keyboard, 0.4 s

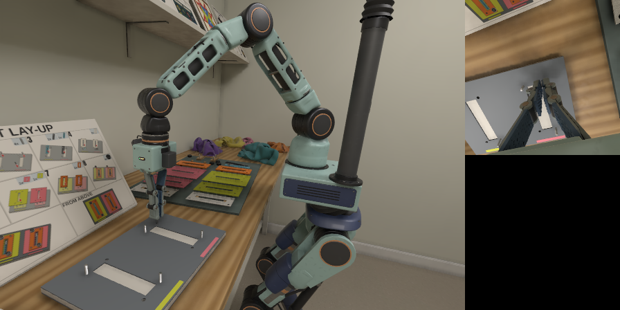R -182 304 560, 0 100 -1, 37 1 93, 4. Base. Camera 359, 2 24 97, 100 -6 0

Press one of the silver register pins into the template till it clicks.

> f3 x4
